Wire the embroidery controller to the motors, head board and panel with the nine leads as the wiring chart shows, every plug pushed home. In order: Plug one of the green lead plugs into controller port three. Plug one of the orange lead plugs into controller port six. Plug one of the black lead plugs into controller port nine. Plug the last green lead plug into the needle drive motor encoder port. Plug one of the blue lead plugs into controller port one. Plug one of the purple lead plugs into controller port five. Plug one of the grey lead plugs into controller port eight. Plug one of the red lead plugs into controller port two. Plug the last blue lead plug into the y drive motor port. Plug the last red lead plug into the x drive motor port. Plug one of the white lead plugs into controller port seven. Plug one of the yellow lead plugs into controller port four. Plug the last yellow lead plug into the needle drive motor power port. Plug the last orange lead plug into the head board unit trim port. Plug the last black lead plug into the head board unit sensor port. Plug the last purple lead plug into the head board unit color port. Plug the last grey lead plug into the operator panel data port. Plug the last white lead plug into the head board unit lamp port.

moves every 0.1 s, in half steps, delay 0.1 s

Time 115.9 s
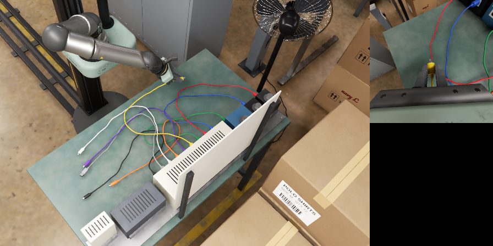C559 R522833505565574514520501402017e406743488

R576488456498540499500
R568492459498538499500
R561496463498534499500
R553496466498532499500
R549498467498530499500
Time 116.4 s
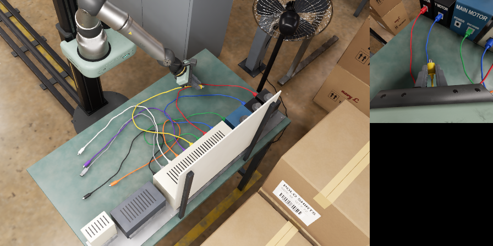C559 R540831495567574491486501401017e435727513

R552498468498530499500
R553502466497532501500
R552504468497532501500
R552504468500532500500
R560510458500538500500
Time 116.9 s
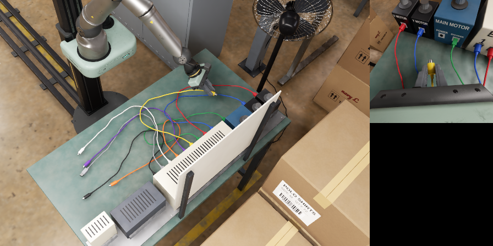C559 R555831487562574472458501409017e456729531

R571518452497544501500
R570532455497544501500
R556544457497538501500
R542546462497528501500
R531540469497516501500
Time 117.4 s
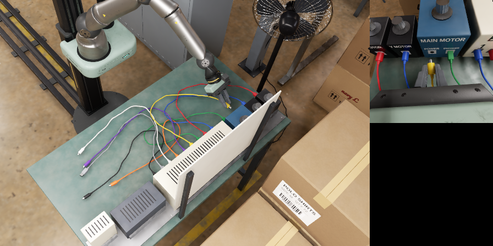C559 R571838476549574453430501428017e477742542

R515524478
R503510491
hold
hold
hold
